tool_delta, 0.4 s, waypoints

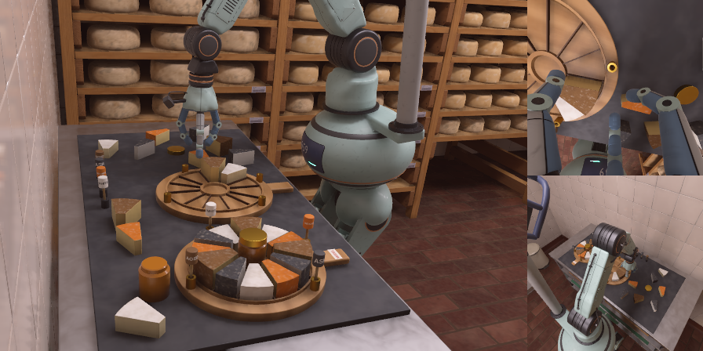R -132 454 1258, -1 100 0, -14 0 99, 74, tips 0 -82 146, 23 13 146, -23 13 147. Base. Camera 1359, 3 39 92, 100 -8 0

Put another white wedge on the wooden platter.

R619582507499499498501t500499499i500500500m500500500 B500500500
